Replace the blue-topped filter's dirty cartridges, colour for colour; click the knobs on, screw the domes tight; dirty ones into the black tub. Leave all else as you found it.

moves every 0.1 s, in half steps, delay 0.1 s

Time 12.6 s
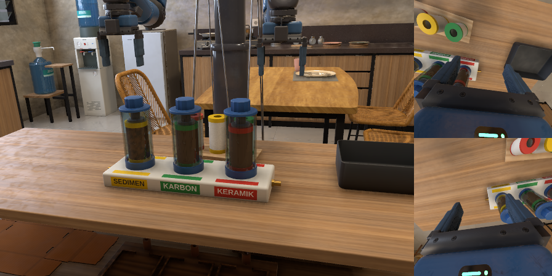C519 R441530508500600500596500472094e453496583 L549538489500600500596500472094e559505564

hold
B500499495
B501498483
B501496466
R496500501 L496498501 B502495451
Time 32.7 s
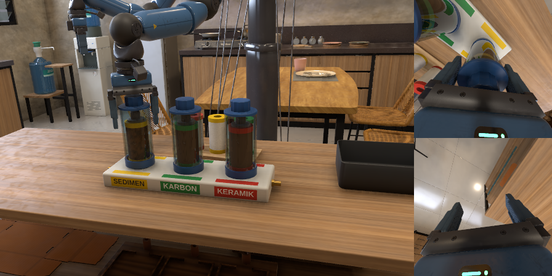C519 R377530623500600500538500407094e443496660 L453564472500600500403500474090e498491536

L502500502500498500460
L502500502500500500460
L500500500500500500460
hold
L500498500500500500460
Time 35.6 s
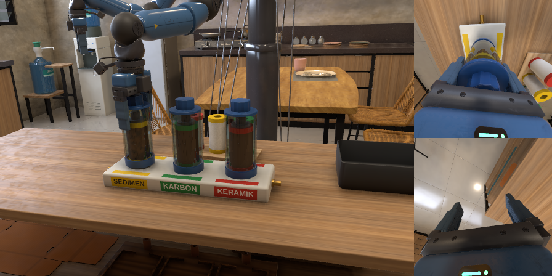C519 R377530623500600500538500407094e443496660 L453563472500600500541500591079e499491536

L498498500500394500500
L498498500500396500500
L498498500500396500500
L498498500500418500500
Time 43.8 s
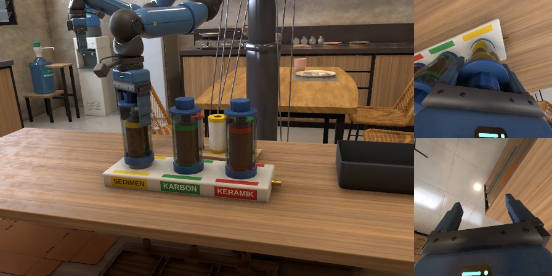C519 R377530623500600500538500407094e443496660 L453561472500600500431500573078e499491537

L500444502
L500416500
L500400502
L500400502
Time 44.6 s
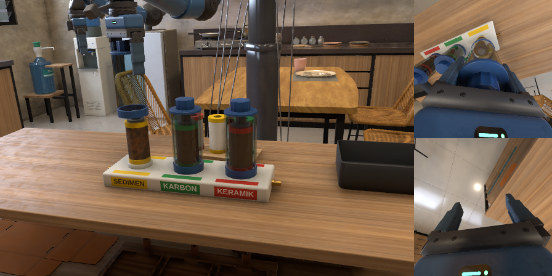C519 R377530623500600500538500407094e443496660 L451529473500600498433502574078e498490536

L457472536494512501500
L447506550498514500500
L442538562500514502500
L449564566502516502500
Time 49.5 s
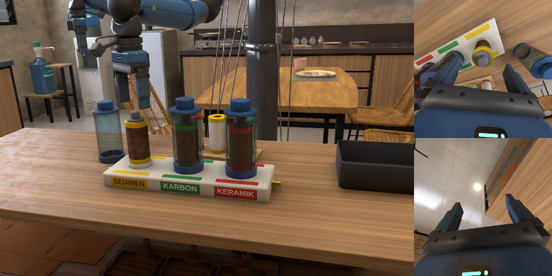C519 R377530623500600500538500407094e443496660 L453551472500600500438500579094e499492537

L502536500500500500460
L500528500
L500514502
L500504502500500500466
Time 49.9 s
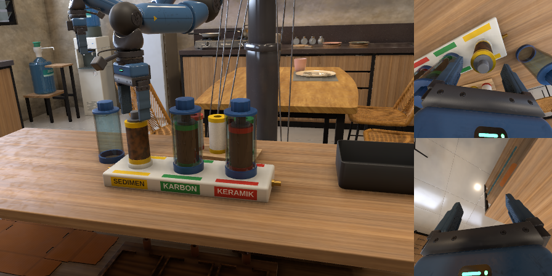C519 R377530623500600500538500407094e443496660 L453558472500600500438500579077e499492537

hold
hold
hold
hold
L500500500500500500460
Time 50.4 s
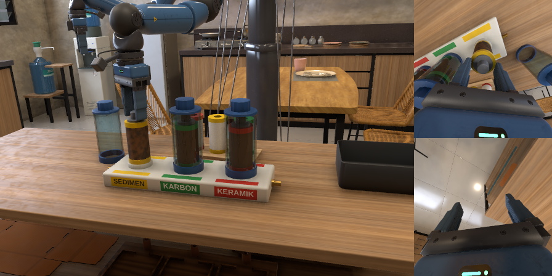C519 R377530623500600500538500407094e443496660 L453558472500600500438500579050e499492537

L500498500500500500460
L500498500500500500464
hold
hold
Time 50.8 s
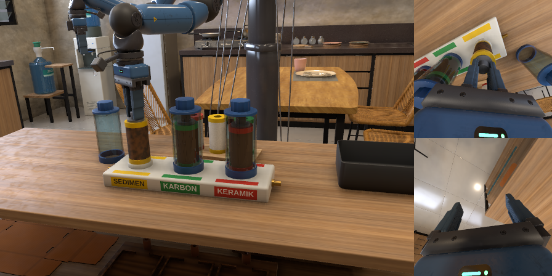C519 R377530623500600500538500407094e443496660 L453558472500600500438500579023e499492537

hold
L502484500
L500460500
L500448500
L498450500
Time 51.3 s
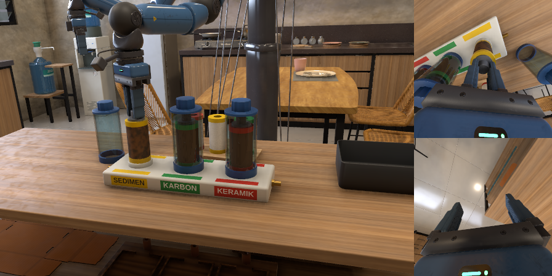C519 R376531622501600500538500407094e443496660 L453556472500600501438499578023e500493538

hold
hold
hold
hold
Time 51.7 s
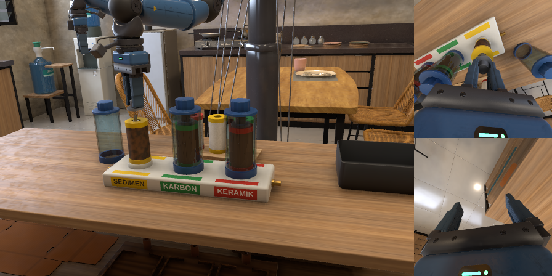C519 R377530624500600500538500407094e443496660 L454551472500600500438500579023e499492537

L499502496
L499500496
L500500498
hold
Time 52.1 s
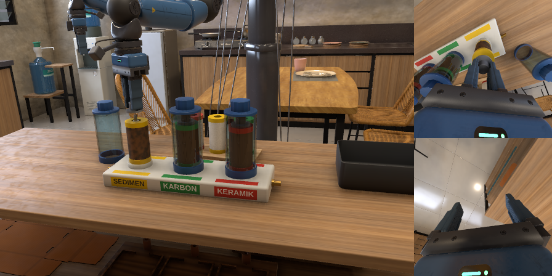C519 R377530623500600500538500407094e443496660 L453552471500600500438500579023e499492537

hold
hold
hold
L502486508
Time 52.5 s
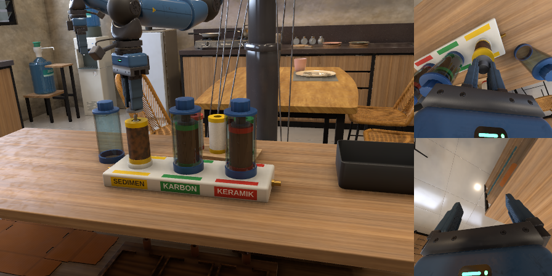C519 R377530623500600500538500407094e443496660 L453552471500600500438500579023e499491537

L504476520500502500500
L507492543500504500500
L510520563502504500500
L512546575502506500500
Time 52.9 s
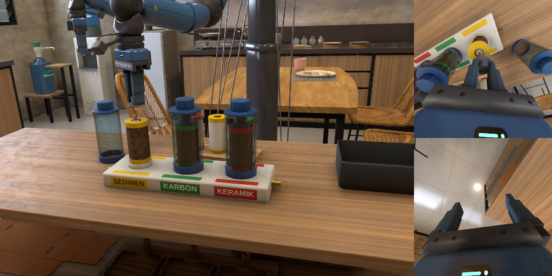C519 R377530623500600500538500407094e443496660 L454550478500600500440500580023e501496541

L513566577500508500500
L513584569500508500500
L512594557500506500500
L511598551500506500500
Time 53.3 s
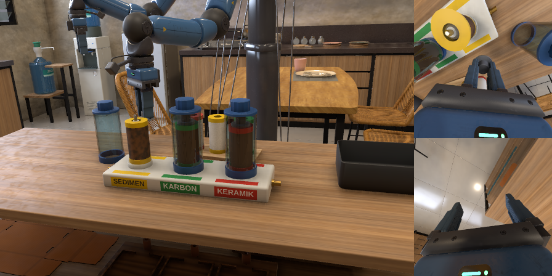C519 R377530623500600500538500407094e443496660 L457566493500600500444500583023e507506554

L510598547500506500500
L509596543500506500500
L508592537500506500500
L505574523
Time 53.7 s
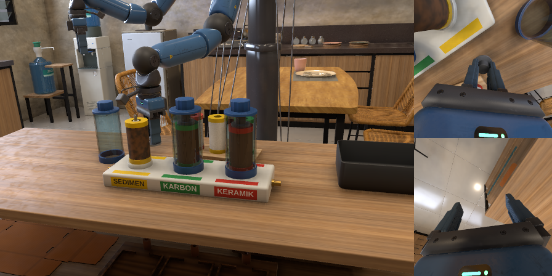C519 R377530623500600500538500407094e443496660 L459588503501600500448500585023e510510560

L502554508
L500534500
L500520500
L500508500
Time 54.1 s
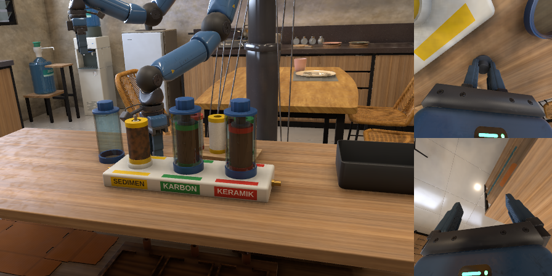C519 R377530623500600500538500407094e443496660 L459599505501600500449500586023e509509559

hold
hold
hold
L500506502502500500540
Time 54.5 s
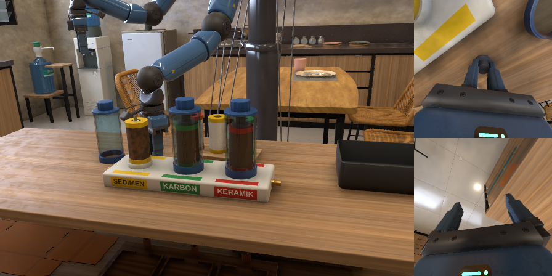C519 R377530623500600500538500407094e443496660 L459599505500600500449500586023e509509559

L500506502500500500540
L500506502500500500540
L500506502502500500540
L500502498502500500540
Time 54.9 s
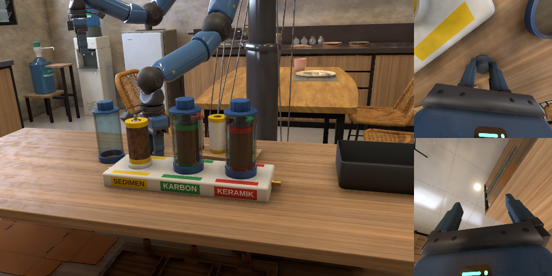C519 R377530623500600500538500407094e443496660 L459599505500600500448500586038e509509560

L500500498500500500533
hold
hold
L500494502
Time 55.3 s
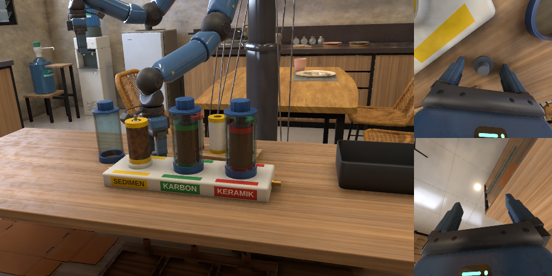C519 R377530623500600500538500407094e443496660 L459600505500600500449500586079e508509559

L500478502
L502456498
L502438483498498502500
L505428468497496505500
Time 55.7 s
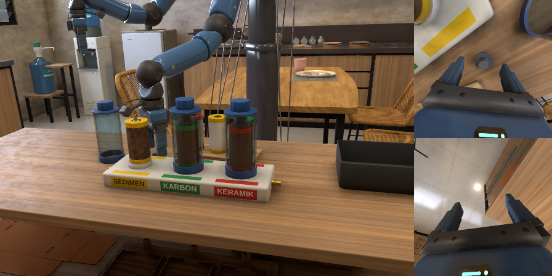C519 R377530623500600500538500407094e443496660 L459593505500600500448500586079e510510561

L508424451493494508500
L509424439492492510500
L508424433490492510500
L506428431490492510500
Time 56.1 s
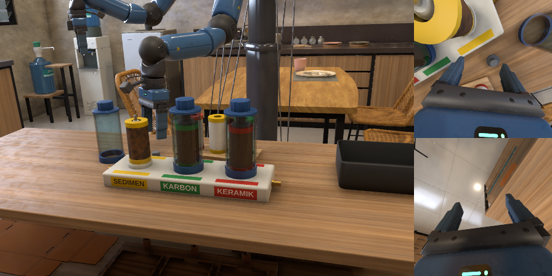C519 R377530623500600500538500407094e443496660 L461576493493600494444501583079e513510560

L501430430490492512500
L493434432491492514500
L477448442491494514500
L465462450492496512500
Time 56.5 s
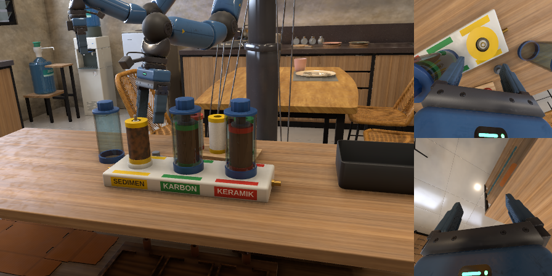C519 R377530623500600500538500407094e443496660 L460561478484598486439501579079e513508554

L463478461494498510500
L467490472496500509500
L481498488497500505500
hold
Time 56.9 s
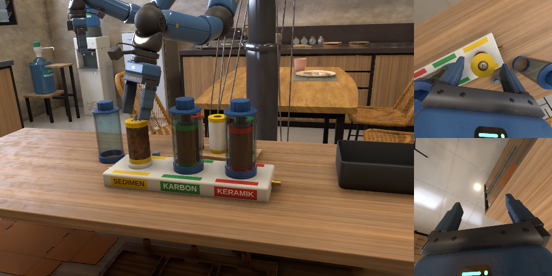C519 R377530623500600500538500407094e443496660 L453557470477596482438500579079e510504548

hold
hold
hold
L500500500
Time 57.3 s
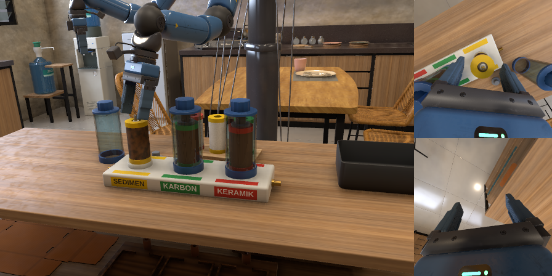C519 R377530623500600500538500407094e443496660 L452557471477596482438500578079e509504548

hold
L501496504
hold
hold
hold
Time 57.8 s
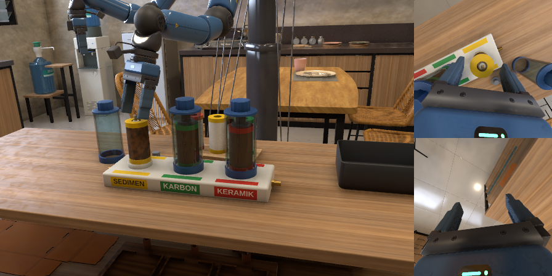C519 R377530623500600500538500407094e443496660 L452557471477596482438500578079e510504549

L500522500
L500542500
L500546502
L500534500
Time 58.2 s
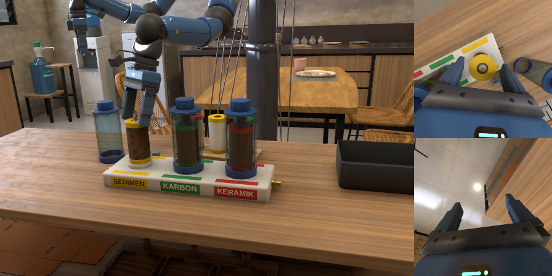C519 R377530623500600500538500407094e443496660 L452563471477596482438500578079e510504549

L500518500
hold
L502500502
hold
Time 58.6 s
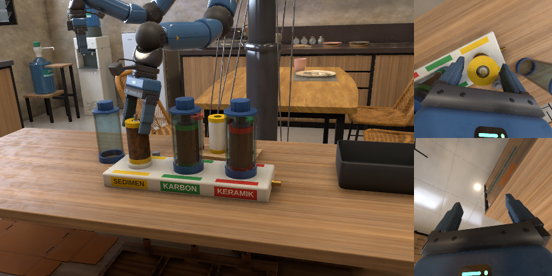C519 R377530623500600500538500407094e443496660 L452566471477596482438500578079e509504548

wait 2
L500498500500500500460
L500498500500500500460
L500498500500500500460
hold
L500500500500500500460
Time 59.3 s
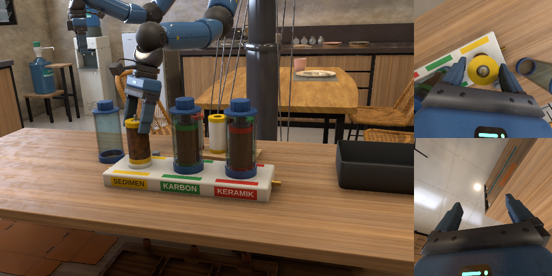C519 R377530623500600500538500407094e443496660 L453566471477596482438500578064e509504549

L500500502500500500490
L500488500500500500490
L500464500500500500490
L500436500
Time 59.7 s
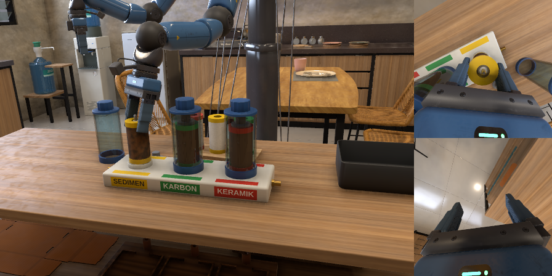C519 R377530623500600500538500407094e443496660 L452566471477596482438500578057e510504549

L500418502
L500410502
L500410500
L502416500
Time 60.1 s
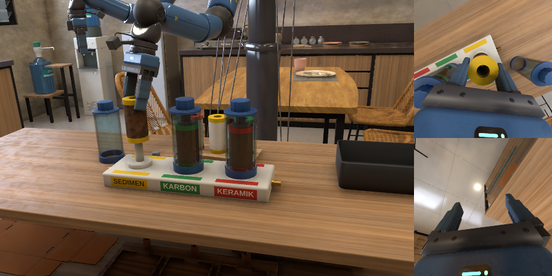C519 R377530623500600500538500407094e443496660 L452549471477596481438500578057e509504548

L502428500
L509440502500498500500
L522450506502496500500
L546462515502490502500
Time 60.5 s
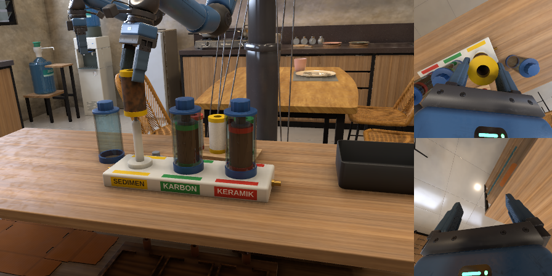C519 R377530623500600500538500407094e443496660 L453533471477596481438500578057e508502546

L576468520504484501500
L597476524504480501500
L606484524504478499500
L609494519504478499500
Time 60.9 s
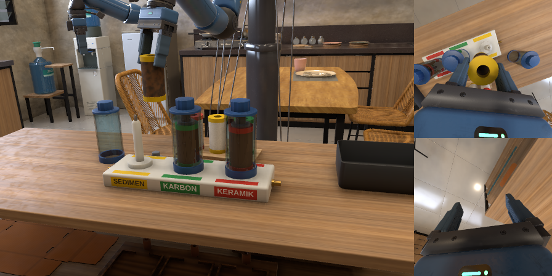C519 R377530623500600500538500407094e443496660 L468526475478596481429498571057e515506549

L611500511504478499500
L611508502502478498500
L610516497502478498500
L610520490502476498500
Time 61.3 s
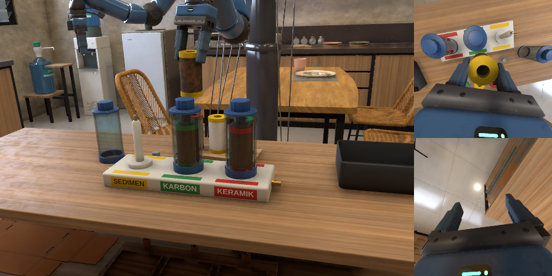C519 R377530623500600500538500407094e443496660 L492526478482596480419497558057e524511555

L610522486502478498500
L607526485502478498500
L604526481502478498500
L604526481500478498500
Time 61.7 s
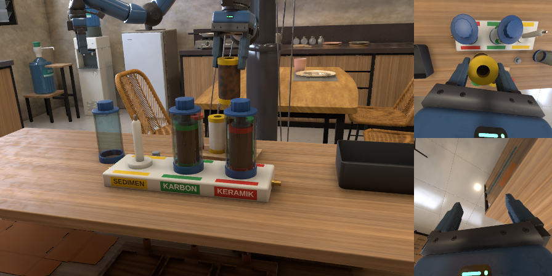C519 R377530623500600500538500407094e443496660 L516531475486597479410497543057e532512557

L606528481500478498500
L606528479500478498500
L604528479500480498500
L604528479499480496500
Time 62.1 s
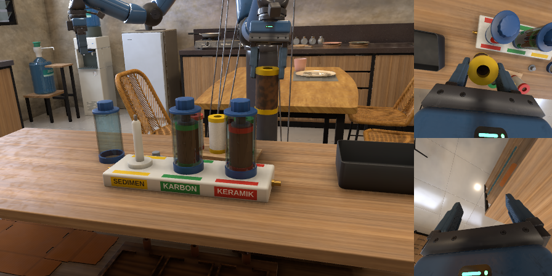C519 R377530623500600500538500407094e443496660 L539538471491597477404497528057e539512557

L604528479499478496500
L604528479498478498500
L604528479498480498500
L604526477498480498500
